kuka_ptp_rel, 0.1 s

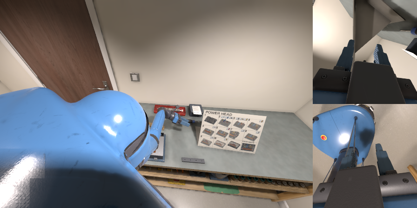R joints 6 -42 108 0 -66 -1, 141 -222 736, 1 0 -100, -8 -100 0, 46. L joints 40 26 58 70 -88 108, 599 381 959, 61 -72 -34, 60 70 -39, 45. Torso joints 754. Base. Head 55 43. Camera 78 68 1685, 42 60 -68, 82 -57 0

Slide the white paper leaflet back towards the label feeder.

L: PTP_REL {A1 -1.60, A2 -0.81, A3 -0.74, A4 3.24, A5 1.56, A6 0.40}
